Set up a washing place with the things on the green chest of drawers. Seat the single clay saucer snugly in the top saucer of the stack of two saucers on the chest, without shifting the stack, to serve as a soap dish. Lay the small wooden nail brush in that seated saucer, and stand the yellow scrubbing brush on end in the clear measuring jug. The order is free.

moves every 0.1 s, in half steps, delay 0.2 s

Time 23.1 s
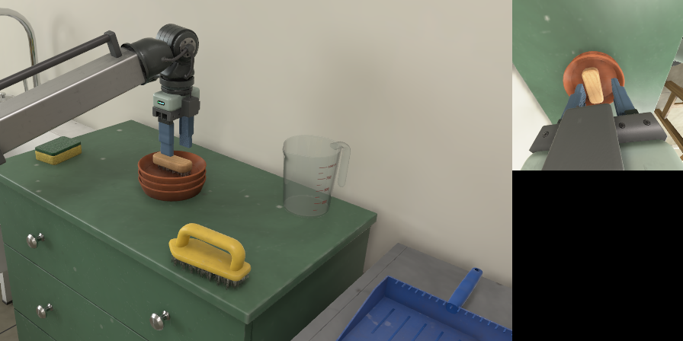C525 R464622532498600502445501416050e447572515

R547498406504500505500
R547498406506500506500
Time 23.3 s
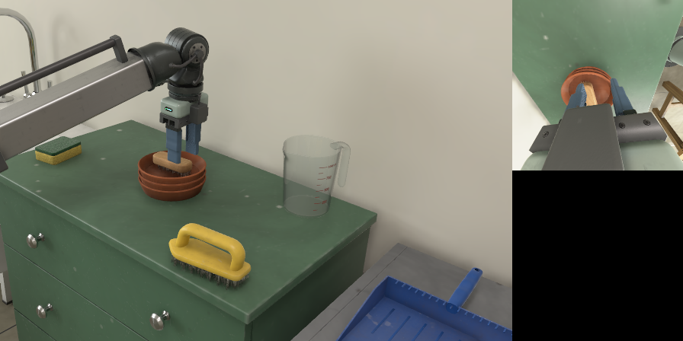C525 R469622522497600504445501416047e452571505

R545496405506500506500
R544496407504500505500
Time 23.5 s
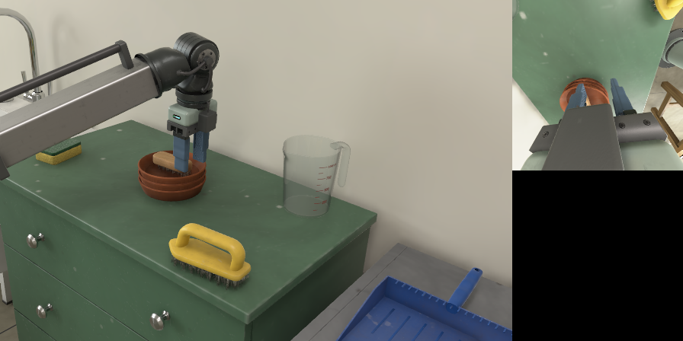C525 R474621512495600506445502416047e457571495

R547498406504500505500
R545498410504500505500
